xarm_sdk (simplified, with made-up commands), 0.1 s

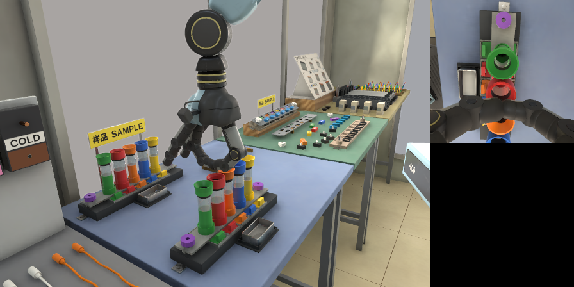R 594 54 169, 0 0 -100, 93 -37 0, 0, tips 0 -9 157, 30 115 165, 0 7 159, -30 116 164. Base. Camera 428 648 426, 25 -92 -31, -97 -25 -4
arm.set_servo_cartesian([593.6, 54.0, 168.5, 179.9, -0.1, 68.2])
arm.set_gripper_position(0)
arm.move_thumb(0.0, -9.3, 156.6)
arm.move_index(30.3, 115.5, 164.7)
arm.move_middle(0.0, 6.7, 158.8)
arm.move_ring(-30.3, 115.5, 164.3)
base.move(0.0, 0.0, 0.0)

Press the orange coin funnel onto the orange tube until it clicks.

arm.set_servo_cartesian([583.3, 18.9, 166.4, 179.9, -0.2, 68.2])
arm.move_thumb(0.0, 6.7, 145.6)
arm.move_index(30.3, 107.5, 169.8)
arm.move_middle(0.0, -19.3, 138.8)
arm.move_ring(-30.3, 107.5, 169.3)
base.move(-0.1, 0.0, 0.0)
